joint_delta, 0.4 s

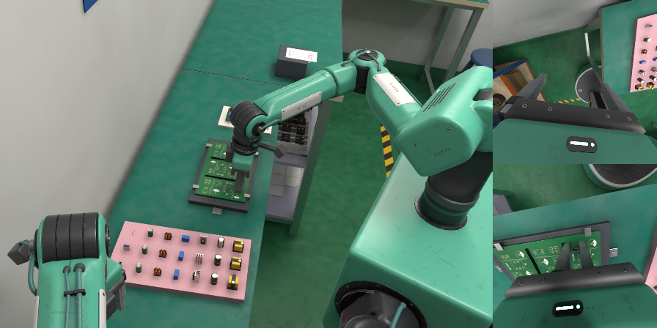R joints 88 52 -98 117 -95 82 -136, 505 -224 35, 0 0 -100, -38 93 0, 19. L joints 108 75 -89 122 104 -103 49, 440 375 223, 0 0 -100, 0 -100 0, 110. Torso joints 544. Camera 109 632 915, 31 -69 -65, -86 -49 11

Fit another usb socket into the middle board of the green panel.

R524498520503531528502500
